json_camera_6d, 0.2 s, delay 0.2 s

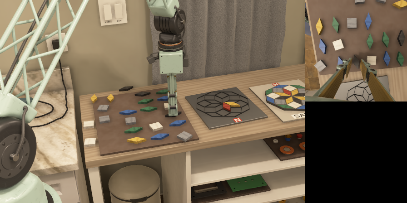R 77 20 1516, 6 88 48, 4 -48 88, 37. Camera 792, -6 -88 -48
{"arm": {"position": [0.077, 0.020, 1.516], "rotation": [-0.998, 0.028, 0.064, 0.043, -0.481, 0.876], "gripper": 0.037}}

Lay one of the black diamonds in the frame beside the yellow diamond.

{"arm": {"position": [0.078, 0.028, 1.520], "rotation": [-0.997, 0.029, 0.065, 0.043, -0.482, 0.875], "gripper": 0.037}}
